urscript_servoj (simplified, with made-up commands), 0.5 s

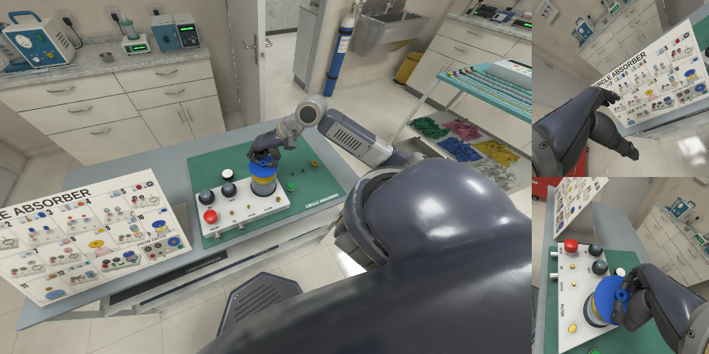R joints 75 68 -79 109 87 -72 -11, 429 -221 170, -9 10 -99, 74 67 0, 10, tips 18 29 106, 18 63 108, 6 45 64, -10 42 57, -22 41 52. L joints -91 -67 146 124 83 -114 16, 319 370 309, 0 0 -100, -100 0 0, 96, tips 15 12 123, 21 -106 124, 4 -106 125, -13 -107 122, -28 -104 102. Torso joints 557. Base. Head -30 54. Camera 96 -37 628, 51 -30 -81, -50 -86 0
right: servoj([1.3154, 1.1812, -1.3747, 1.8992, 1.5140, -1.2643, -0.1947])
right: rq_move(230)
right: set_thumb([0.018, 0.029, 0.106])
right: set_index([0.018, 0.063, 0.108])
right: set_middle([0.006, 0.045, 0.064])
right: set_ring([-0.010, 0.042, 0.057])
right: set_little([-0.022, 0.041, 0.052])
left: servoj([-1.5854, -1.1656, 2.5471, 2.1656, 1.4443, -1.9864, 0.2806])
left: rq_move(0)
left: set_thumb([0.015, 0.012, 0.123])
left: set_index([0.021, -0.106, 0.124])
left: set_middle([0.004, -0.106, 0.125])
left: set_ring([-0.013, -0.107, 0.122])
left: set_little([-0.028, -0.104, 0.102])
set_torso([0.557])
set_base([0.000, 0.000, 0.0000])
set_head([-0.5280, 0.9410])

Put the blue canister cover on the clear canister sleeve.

right: servoj([1.3160, 1.1737, -1.3821, 1.8984, 1.5055, -1.2589, -0.1970])
right: rq_move(255)
right: set_thumb([0.017, 0.031, 0.105])
right: set_index([0.018, 0.059, 0.107])
right: set_ring([-0.011, 0.042, 0.057])
right: set_little([-0.021, 0.041, 0.052])
set_base([0.000, 0.000, 0.0001])
